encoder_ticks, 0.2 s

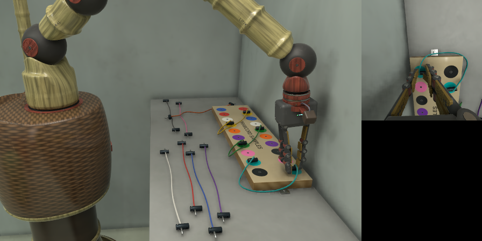R joints 41 50 11 68 3 47 -116, 612 -490 56, 10 -3 -99, -95 29 -10, 23. Torso joints 204. Base. Camera 56 -1056 475, 35 86 -37, 93 -37 0
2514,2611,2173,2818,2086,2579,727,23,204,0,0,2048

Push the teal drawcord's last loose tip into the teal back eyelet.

2511,2629,2181,2815,2078,2573,735,13,203,0,0,2048
